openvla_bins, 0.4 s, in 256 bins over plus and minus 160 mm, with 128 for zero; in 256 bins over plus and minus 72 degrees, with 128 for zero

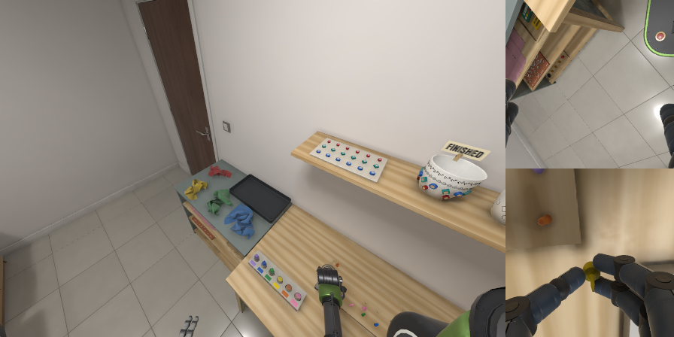R 336 580 837, -2 80 60, -64 45 -62, 5, tips 0 -13 145, 12 11 147, -12 8 146. L -217 608 571, 3 36 93, -4 93 -36, 126, tips 0 75 145, 12 -74 147, -12 -74 147. Base. Camera 1845, 0 -76 -65

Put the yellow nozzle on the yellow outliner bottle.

43 111 133 128 97 101 0 128 128 128 128 128 128 128 128 128 128 128 128 128 128 128 255 128 128 128 128 128 128 128 128 128 128 128 128
